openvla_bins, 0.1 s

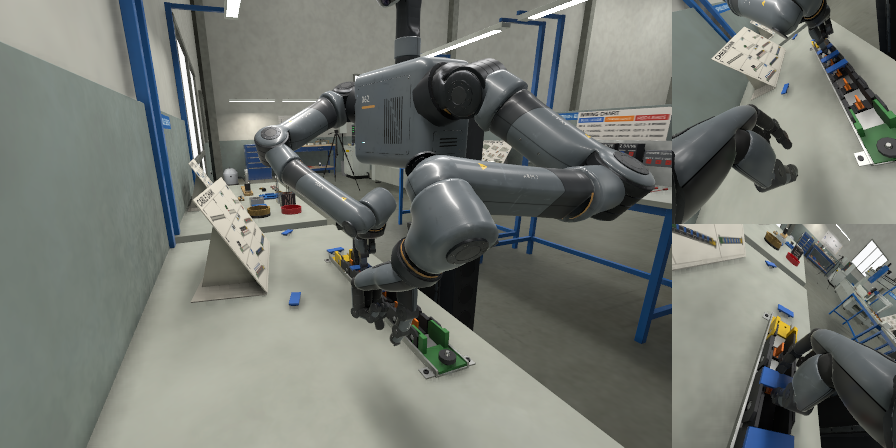R 72 114 924, 2 96 29, -11 -29 95, 9, tips 16 28 123, 25 63 124, 6 45 64, -14 43 57. L 74 159 499, 0 95 30, 62 23 -75, 12, tips 17 -26 123, 25 -66 125, 6 -44 75, -13 -40 67. Base. Camera 410, -3 -96 -27

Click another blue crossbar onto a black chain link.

128 128 128 128 128 128 0 126 121 130 129 134 129 128 128 128 128 128 128 128 128 128 128 128 128 33 128 128 128 128 128 128 128 128 128 128 128 128 128 128 128
